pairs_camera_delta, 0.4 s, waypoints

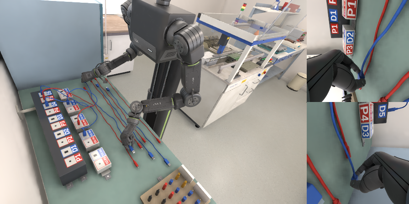R -490 -149 1152, -55 15 82, -77 31 -56, 3, tips 12 29 104, 13 52 105, 5 37 54, -8 35 49, -18 35 44. L -118 229 817, 30 95 11, 77 -31 57, 4, tips 12 -28 104, 13 -51 105, 6 -38 54, -9 -35 48, -18 -35 44. Base. Camera 743, 18 -75 -64

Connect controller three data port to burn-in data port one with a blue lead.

R: position x=+53 y=-5 z=-38 rotation rx=-13.4 ry=+7.1 rz=-12.1 grip=-3 thumb thumb_x=+1 thumb_y=+10 thumb_z=-3 index index_x=+2 index_y=-10 index_z=-3 middle middle_x=+0 middle_y=+0 middle_z=-1 ring ring_x=-1 ring_y=+1 ring_z=-1 little little_x=+0 little_y=+0 little_z=+0 | L: position x=-38 y=-18 z=-34 rotation rx=+13.8 ry=-5.1 rz=+9.4 grip=-4 thumb thumb_x=+0 thumb_y=-6 thumb_z=-2 index index_x=+0 index_y=+6 index_z=-2 middle middle_x=+0 middle_y=+0 middle_z=+0 ring ring_x=+0 ring_y=+0 ring_z=+0 little little_x=+0 little_y=+0 little_z=+0
